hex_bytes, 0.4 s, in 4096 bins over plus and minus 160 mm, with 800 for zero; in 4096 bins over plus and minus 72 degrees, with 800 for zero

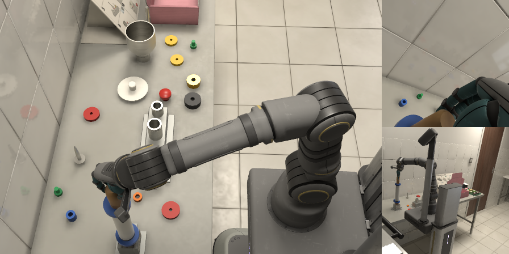R -166 864 401, 1 100 -2, -83 2 55, 23, tips 12 21 105, 18 57 105, 3 56 105. Base. Camera 1214, 0 84 54, 100 0 0

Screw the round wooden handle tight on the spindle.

7FB804802803812D02E61800800800800800800800800800800800800
